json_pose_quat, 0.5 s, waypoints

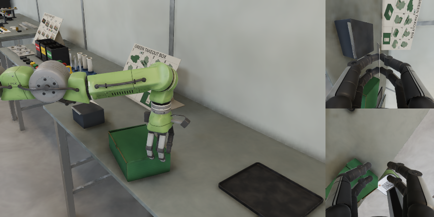R 655 -372 962, 0 0 -100, -68 -73 0, 35, tips 18 -26 146, 18 25 146, -18 25 146, -18 -26 147. L 482 184 967, 88 20 -44, 42 10 90, 0, tips 19 5 146, 18 -6 145, -18 -6 146, -18 5 146. Base. Camera 313 -1166 1522, 36 83 -42, 92 -39 1
{"right": {"position": [0.655, -0.372, 0.962], "rotation": [0.001, 0.931, -0.364, -0.001], "gripper": 0.035, "thumb": [0.018, -0.026, 0.146], "index": [0.018, 0.025, 0.146], "middle": [-0.018, 0.025, 0.146], "ring": [-0.018, -0.026, 0.147]}, "left": {"position": [0.482, 0.184, 0.967], "rotation": [0.330, 0.527, 0.663, 0.416], "gripper": 0.000, "thumb": [0.019, 0.005, 0.146], "index": [0.018, -0.006, 0.145], "middle": [-0.018, -0.006, 0.146], "ring": [-0.018, 0.005, 0.146]}, "base": [0.000, 0.000, 0.000]}

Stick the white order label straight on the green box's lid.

{"right": {"position": [0.655, -0.372, 0.961], "index": [0.018, 0.026, 0.147], "middle": [-0.018, 0.026, 0.147]}, "left": {"position": [0.553, 0.008, 0.970], "rotation": [0.337, 0.573, 0.641, 0.383], "thumb": [0.019, -0.008, 0.139], "index": [0.018, 0.011, 0.137], "middle": [-0.018, 0.011, 0.137], "ring": [-0.018, -0.013, 0.137]}}
